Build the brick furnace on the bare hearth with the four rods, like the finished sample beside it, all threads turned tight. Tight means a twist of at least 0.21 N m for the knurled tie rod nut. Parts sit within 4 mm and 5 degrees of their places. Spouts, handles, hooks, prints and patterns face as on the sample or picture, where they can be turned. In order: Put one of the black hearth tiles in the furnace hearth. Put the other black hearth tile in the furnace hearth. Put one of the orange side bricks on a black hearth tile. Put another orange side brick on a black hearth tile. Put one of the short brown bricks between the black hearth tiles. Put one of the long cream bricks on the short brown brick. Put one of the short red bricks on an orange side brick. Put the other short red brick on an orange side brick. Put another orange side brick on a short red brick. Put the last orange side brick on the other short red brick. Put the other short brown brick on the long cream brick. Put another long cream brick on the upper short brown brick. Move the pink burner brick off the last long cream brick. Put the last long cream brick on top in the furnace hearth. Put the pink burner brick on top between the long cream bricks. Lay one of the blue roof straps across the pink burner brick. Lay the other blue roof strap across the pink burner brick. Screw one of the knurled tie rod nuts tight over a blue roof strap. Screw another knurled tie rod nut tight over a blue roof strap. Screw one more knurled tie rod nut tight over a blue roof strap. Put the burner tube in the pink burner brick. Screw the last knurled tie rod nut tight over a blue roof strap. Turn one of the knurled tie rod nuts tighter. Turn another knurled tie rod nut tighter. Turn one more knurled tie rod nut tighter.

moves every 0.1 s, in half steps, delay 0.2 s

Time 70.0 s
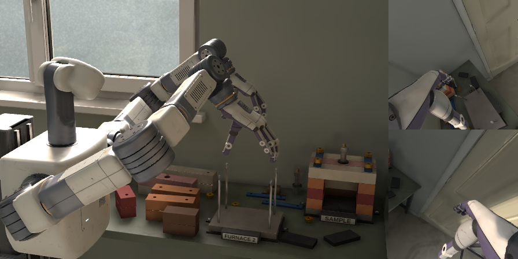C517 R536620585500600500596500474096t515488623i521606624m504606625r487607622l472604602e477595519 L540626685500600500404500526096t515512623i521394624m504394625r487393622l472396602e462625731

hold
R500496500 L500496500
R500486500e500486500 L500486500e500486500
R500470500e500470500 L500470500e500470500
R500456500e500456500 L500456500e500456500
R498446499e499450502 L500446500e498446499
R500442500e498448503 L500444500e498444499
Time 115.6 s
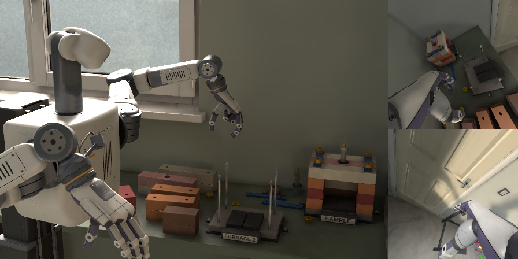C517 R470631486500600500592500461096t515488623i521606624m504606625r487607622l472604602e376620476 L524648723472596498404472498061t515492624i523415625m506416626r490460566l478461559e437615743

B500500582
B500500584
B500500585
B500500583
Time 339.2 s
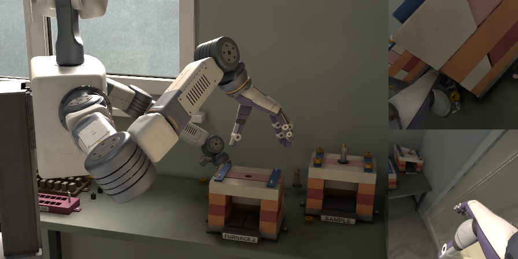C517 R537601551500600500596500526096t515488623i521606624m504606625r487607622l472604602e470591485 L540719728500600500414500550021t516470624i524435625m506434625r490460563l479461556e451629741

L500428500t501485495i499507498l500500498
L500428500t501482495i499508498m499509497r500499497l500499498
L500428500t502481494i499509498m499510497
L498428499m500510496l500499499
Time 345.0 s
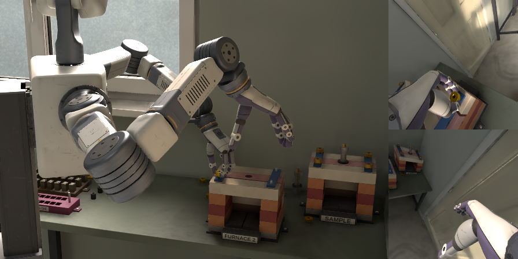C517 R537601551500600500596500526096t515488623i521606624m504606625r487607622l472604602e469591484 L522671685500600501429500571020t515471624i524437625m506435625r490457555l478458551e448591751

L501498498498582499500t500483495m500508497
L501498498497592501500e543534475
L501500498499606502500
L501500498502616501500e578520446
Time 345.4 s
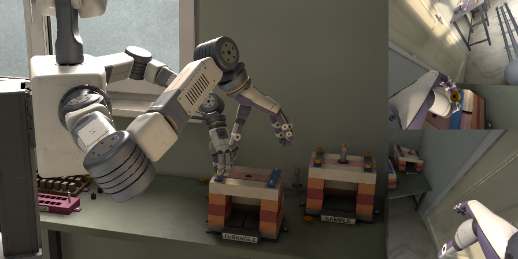C517 R537601551500600500596500526096t515488623i521606624m504606625r487607622l472604602e469590484 L523671685501600500472500596020t516471624i524436625m507436625r490457555l478458551e452596749

L499498497500622500500
L499498497500624500500e586506427
L499500497501624503500
L499498497503622502500e572494423
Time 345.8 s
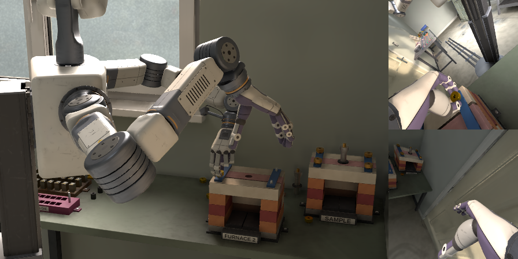C517 R537601551500600500596500526096t515488623i521606624m504606625r487607622l472604602e470591485 L523671685501600500538500592020t517471624i524436625m507436625r490457555l478458551e465601740

L499498497503622502500
L499498497502620501500e548486438
L498498499502622501500
L498498499503608499500e527478463
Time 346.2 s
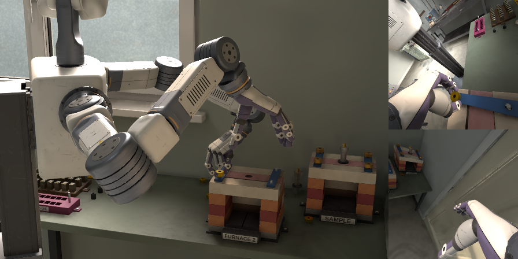C517 R537601551500600500596500526096t515488623i521606624m504606625r487607622l472604602e470591485 L523672685500600499597500524020t517471624i524436625m507436625r490457555l478458551e479601726

L498498499504580501500
L498498499504550501500t497484495
L500498500502524501500
hold
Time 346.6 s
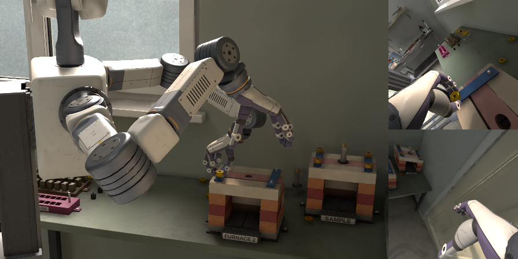C517 R537601551500600500596500526096t515488623i521606624m504606625r487607622l472604602e470591485 L523672685500600499592500460020t517471624i524436625m507436625r490457555l478458551e485597718

hold
L498498499
Lt499487496i499506499m499506498
L498498499500498500500t499495499i500502500m500502500
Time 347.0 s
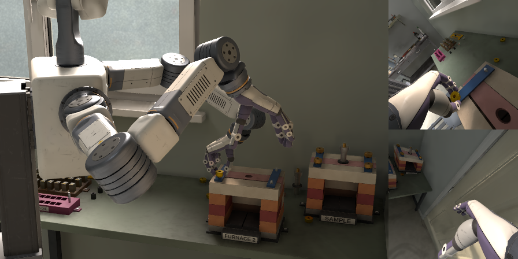C517 R537601551500600500596500526096t515488623i521606624m504606625r487607622l472604602e470591485 L523672685500600499589500454020t516471624i524436625m507435625r490457555l478458551e485597717

L498498499500492500500t500501500i500499500m500499500
L498498499500476500500t500503500i500497500m501497500
L498500499501456498500e495506508
L500500500500428500500
L499502502500404500500e481512528
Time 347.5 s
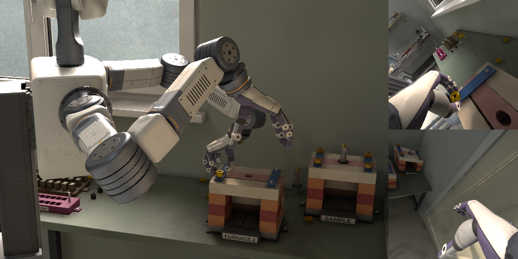C517 R537601551500600500596500526096t515488623i521606624m504606625r487607622l472604602e470591485 L523671685500600499592500461024t516473624i524434625m507434625r490457555l478458551e485597718

L499502502500392500500t500501500r500502504l500502503
L501500503500388500500t499501500m499499500r500501503l500501503
L499500502500386500500r500501503l500501503e449510563
L499500502500386500500i500499500r500500502l500500503
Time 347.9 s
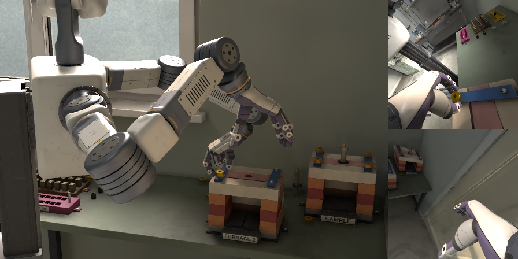C517 R537601551500600500596500526096t515488623i521606624m504606625r487607622l472604602e470591484 L523671685500600500598500519027t516474624i524433625m507432625r490458556l478458551e482600723

L500498500498386499500l500500503e428500573
L498498499498388499500r500500502l501501505
L497500501498386499500r500500502l501502503e417486568
L497500501499388497500l501501503
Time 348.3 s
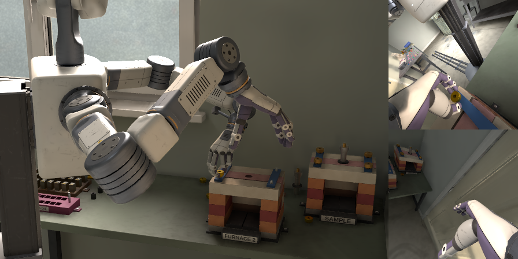C517 R537601551500600500596500526096t515488623i521606624m504606625r487607622l472604602e470591485 L523671685500600501564500577028t515475624i524432625m506431625r490458560l478460555e470601736

L500500500499390497500r500500502
L499498497499398497500r500500502e443460537
L499498497498414499500r500500502
L498498499498432499500r500500502e484446506
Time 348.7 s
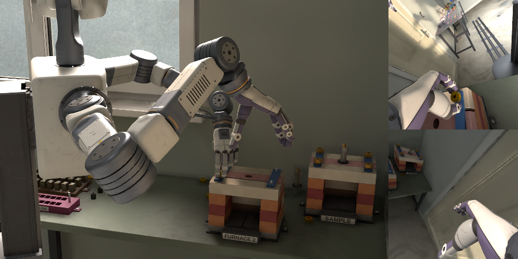C517 R537601551500600500596500526096t515488623i521606624m504606625r487607622l472604602e470591485 L523672685500600501482499598028t515475624i524432625m506431625r490459562l479461559e455598747

L498502499500444500500
L500500500500448500500r500501501
L501498498500450500500r500501501
L498500499500450500500
